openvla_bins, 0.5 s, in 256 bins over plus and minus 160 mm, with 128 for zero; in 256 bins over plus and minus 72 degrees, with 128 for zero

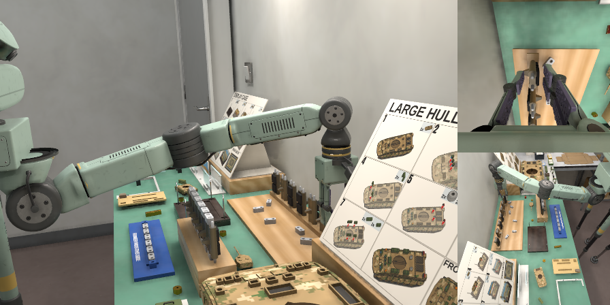R 252 152 1020, 6 97 22, -97 11 -22, 36. Base. Camera 1275, -6 -97 -22

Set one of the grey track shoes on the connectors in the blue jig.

128 128 128 128 128 128 0 128 128 128
